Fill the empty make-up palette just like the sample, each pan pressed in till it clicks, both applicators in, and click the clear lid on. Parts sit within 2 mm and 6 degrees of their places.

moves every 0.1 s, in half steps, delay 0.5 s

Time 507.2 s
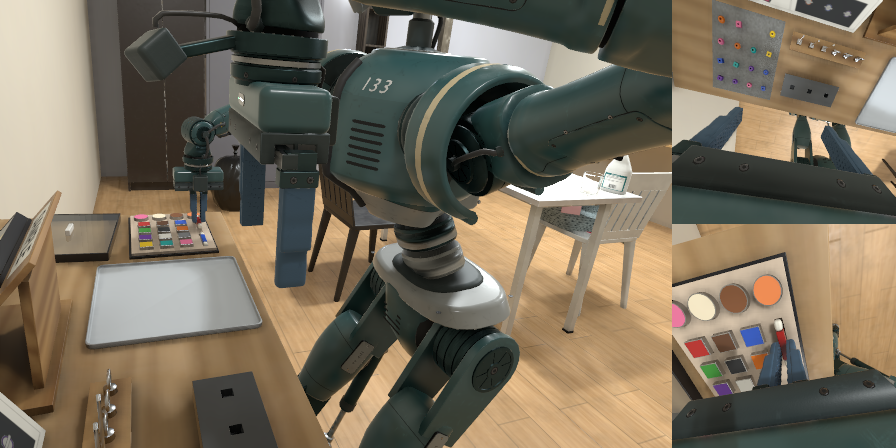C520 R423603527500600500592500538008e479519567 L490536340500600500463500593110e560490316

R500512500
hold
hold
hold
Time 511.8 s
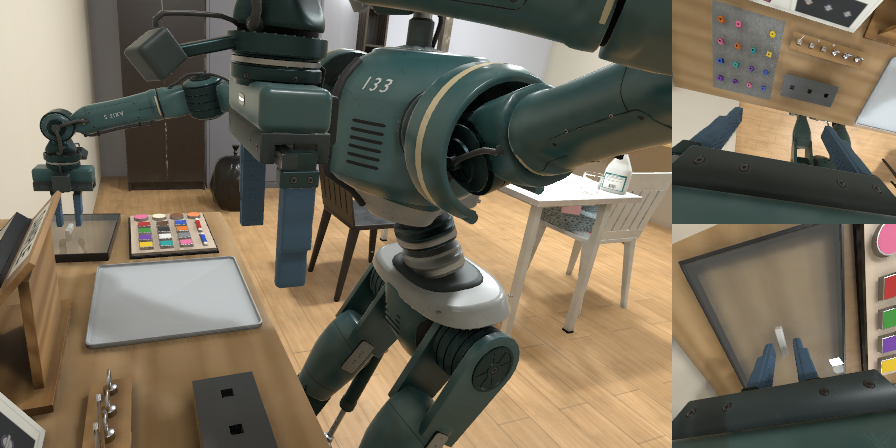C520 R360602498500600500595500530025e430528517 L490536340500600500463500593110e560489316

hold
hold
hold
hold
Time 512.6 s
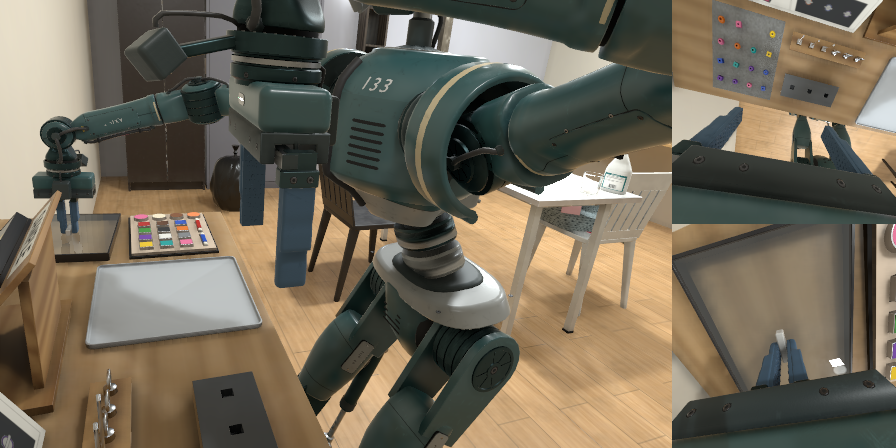C520 R360605498500600500595500530009e430529517 L490536340500600500463500593110e560489316

R504474501
R519458507500498500500
R538452516e523458564
R564466525500496500500
R586484531
R595496535499496498500
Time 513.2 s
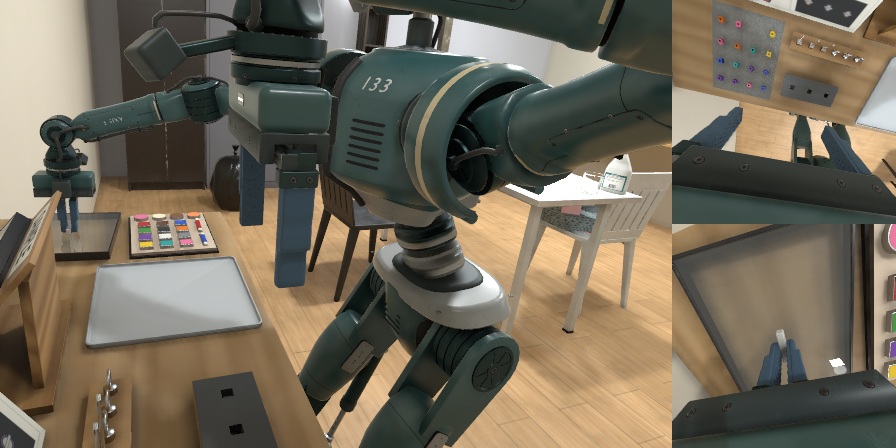C520 R360602498500600500595500530009e430527518 L490536340500600500463500593110e560489316

R595498535499496498500
R593498534499496498500
R593500534499496498500
R587500533500496500500
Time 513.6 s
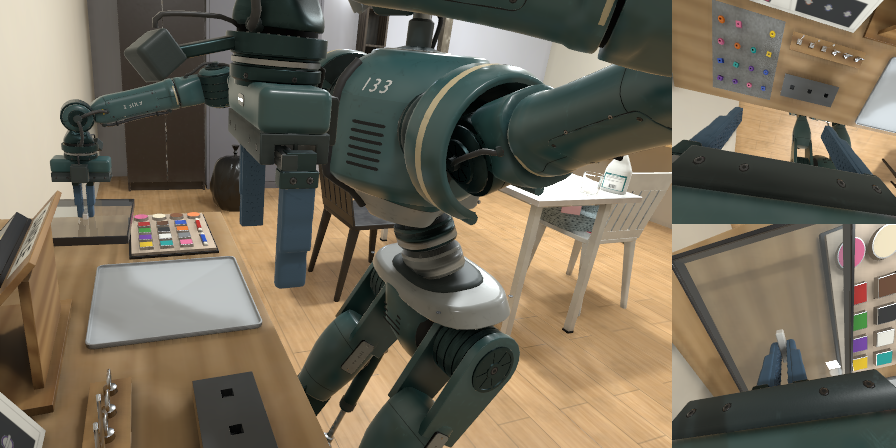C520 R373595503500600501595500532009e438520536 L490536340500600500463500593110e560490316

R577502530500496500500
R562506522499496498500
R547512518499496498500
R528514511
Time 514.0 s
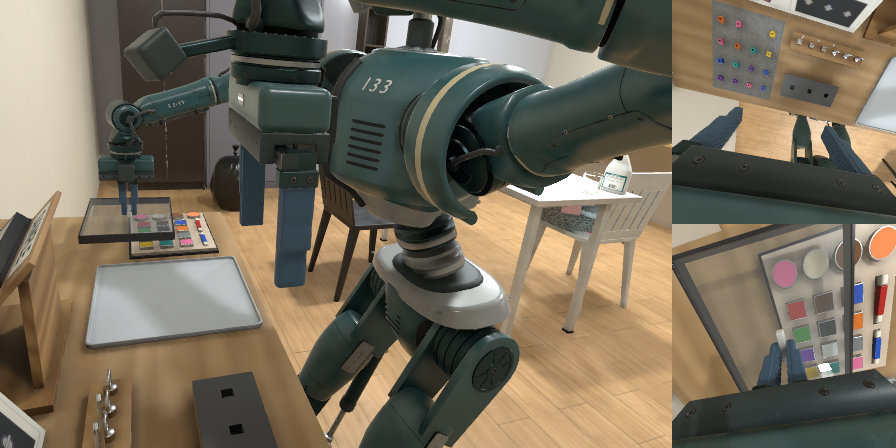C520 R394595511500600500594500535009e453519552 L490536340500600500463500593110e560489316

R514512504
R504508501
hold
hold
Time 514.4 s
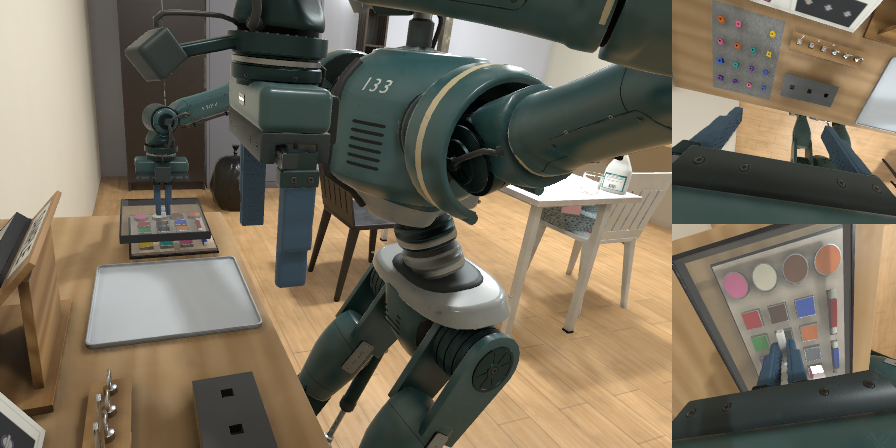C520 R408596516500600500592500538009e464520560 L490536340500600500463500593110e560489316

R500500500
hold
hold
hold
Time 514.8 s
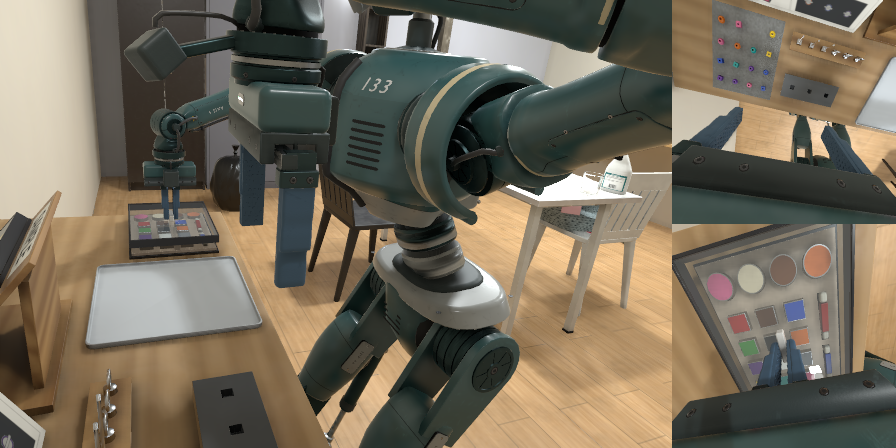C520 R410599517500600500592500539009e465520561 L490536340500600500463500593110e560489316

R499502498
R499508496
R499510498
R500510500
R500510500
R500508500
R500506500
R500506500
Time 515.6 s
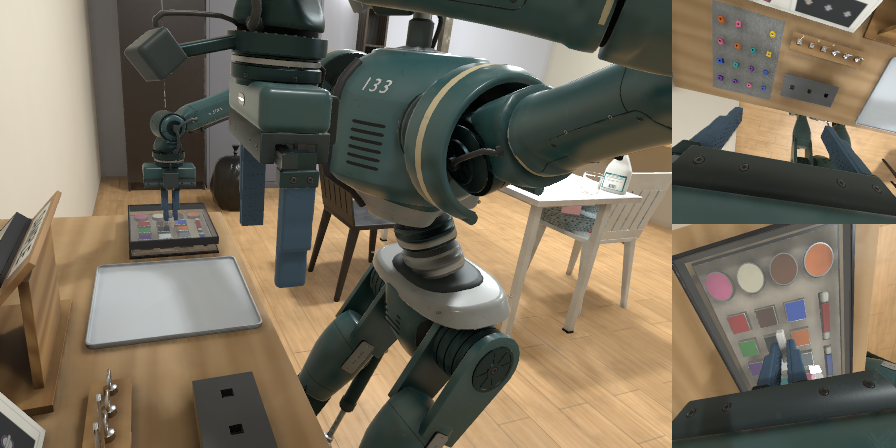C520 R409600517500600500592500539009e465520561 L490536340500600500463500593110e560489316

R500504500
R500504500
hold
hold
